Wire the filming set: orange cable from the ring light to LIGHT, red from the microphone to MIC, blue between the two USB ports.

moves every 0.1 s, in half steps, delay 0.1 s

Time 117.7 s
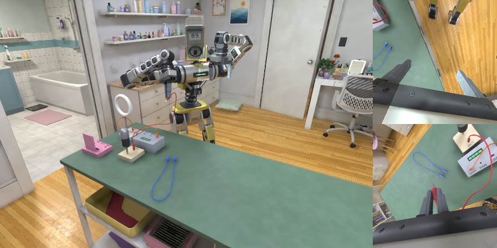C525 R473587532503590456448539576011e415575575 L547574569500600500590500543110e590533625

R440468527509522473500
R433476523511522472500
R428482521511522472500
R421490515510524474500
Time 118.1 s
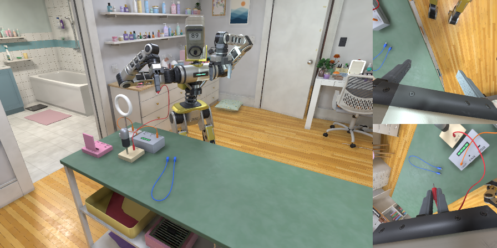C525 R460581538515591461471542586011e405577587 L547574569500600500590500543110e590533625

R417498511512524475500
R412508506513524477500
R409516505513524477500
R407524504513526477500e477514558
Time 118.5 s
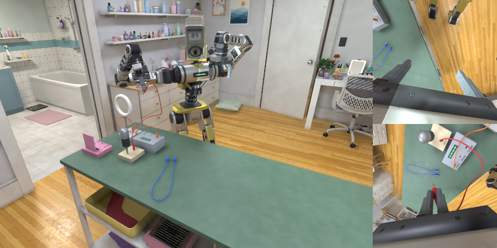C525 R438582540527590466498536593010e396580605 L547574569500600500590500543110e590533625

R406530501514526480500e483514554
R407538499513528482500e490512548
R407544499513528482500e492514545
R411550501511528483500
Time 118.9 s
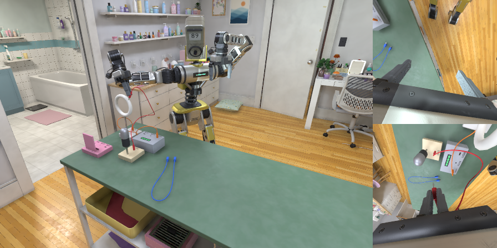C525 R420589540534589469519526595010e393583614 L547574569500600500591500543110e590533625

R412554502510530485500
R414558503510530485500
R418562505508532484500
R421566506505532485500e499514530
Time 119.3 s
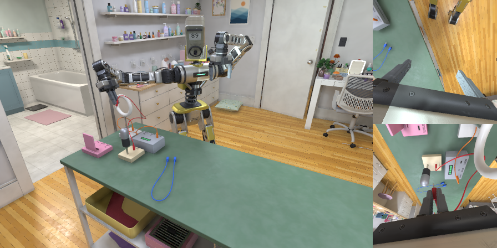C525 R398603541539586467546513588010e392585624 L547574569500600500590500543110e590533625

R422566509504534487500e499520524
R425568508503534488500
R429572510502534487500
R433572510499534488500
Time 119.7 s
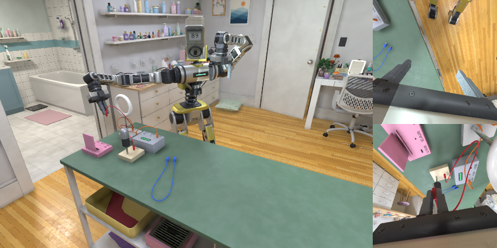C525 R382618543538583459568505573010e392588629 L547574569500600500591500543110e590533625

R436572509498536490500
R438576510497536492500e505530518
R441576511495536493500
R446576511495536493500
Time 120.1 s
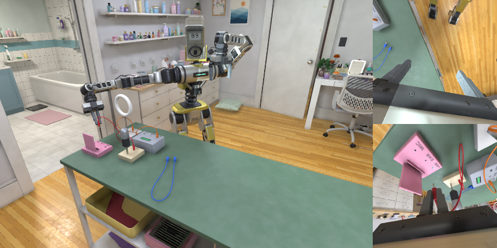C525 R370633545533579449583502555010e393592632 L547574569500600500591500543110e590533625

R451574510494534495500
R463568507493530497500
R472558507493526497500e510536516
R483542503494520499500e512532517
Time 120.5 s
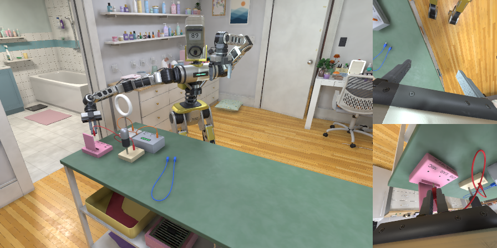C525 R360649547522575438594500533010e394599636 L547574569500600500590500543110e590533625

R492528503496514500500
R499514502
R500504500498502499500
hold
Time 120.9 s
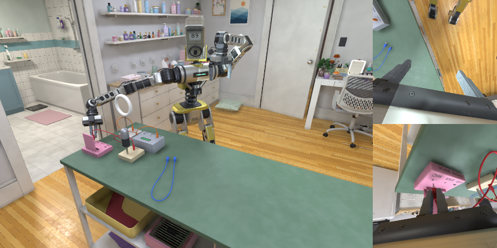C525 R358654547517573434597500525010e396604638 L547574569500600500590500543110e590533625

hold
hold
R502504501
R502510501
R499510502
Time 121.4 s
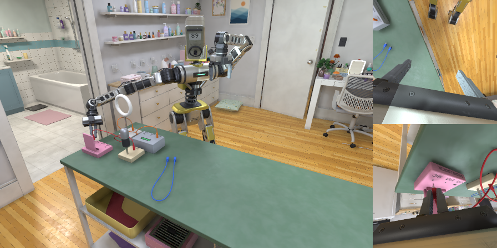C525 R359655547517573433597500525010e396605638 L547574569500600500590500543110e590533625

R499510502
R502510501
R500510500
R500508500
